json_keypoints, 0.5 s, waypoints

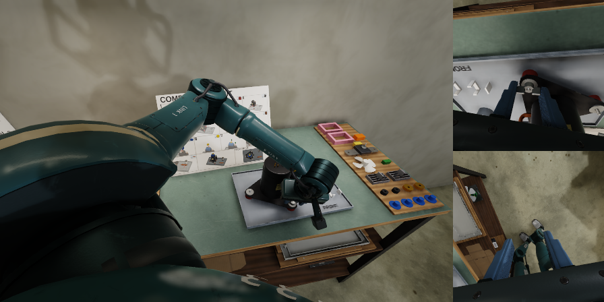R 366 -329 278, -1 0 -100, -57 -82 1, 48. L 467 177 51, 26 22 -94, -65 76 0, 35. Base. Head 48 41. Camera 85 63 555, 50 56 -66, 75 -67 0
{"right": {"points": [367.0, -328.5, 398.2, 385.5, -301.0, 278.0, 346.7, -356.3, 278.4]}, "left": {"points": [435.9, 150.1, 164.2, 449.5, 197.4, 51.4, 485.0, 155.7, 51.5]}, "base": [0.0, 0.0, 0.000], "head": [0.843, 0.721]}

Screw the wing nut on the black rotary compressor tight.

{"right": {"points": [367.5, -329.2, 397.8, 386.0, -301.6, 277.6, 347.2, -357.0, 278.0]}, "left": {"points": [436.0, 149.7, 164.4, 447.1, 200.1, 51.4, 488.6, 150.6, 51.8]}, "base": [-0.5, 0.4, 0.000]}
